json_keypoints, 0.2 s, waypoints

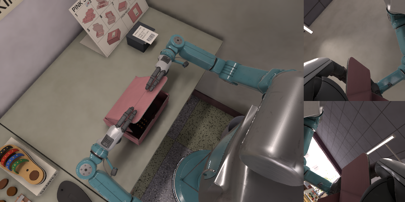R 489 -97 1003, 4 86 -51, -14 51 85, 96, tips 17 -9 123, 21 106 124, 4 106 125. L 489 77 1005, 3 -87 -50, 14 50 -86, 96, tips 16 9 122, 21 -103 125, 4 -107 126. Base. Camera 266 246 1818, 22 -32 -92, -85 -53 -1
{"right": {"points": [483.9, -200.2, 1063.4, 497.0, -126.1, 953.4, 480.3, -67.5, 1052.1], "thumb": [16.8, -8.5, 123.3], "index": [20.8, 106.1, 124.0], "middle": [4.2, 106.4, 125.2]}, "left": {"points": [484.8, 181.2, 1065.2, 496.7, 106.2, 955.7, 480.4, 48.4, 1055.0], "thumb": [15.9, 8.6, 122.4], "index": [20.7, -103.5, 125.0], "middle": [4.3, -106.5, 125.7]}, "base": [0.0, 0.0, 0.000]}

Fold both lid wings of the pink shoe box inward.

{"right": {"points": [470.4, -195.9, 1049.9, 489.2, -136.4, 932.2, 462.6, -66.2, 1020.6], "thumb": [16.0, -6.6, 123.5], "index": [20.7, 106.0, 124.2], "middle": [4.2, 106.7, 125.2]}, "left": {"points": [469.1, 174.8, 1051.0, 487.8, 114.8, 933.9, 460.4, 45.6, 1021.0], "thumb": [14.1, 6.8, 123.5], "index": [22.2, -103.2, 125.1], "middle": [4.3, -106.4, 125.7]}}
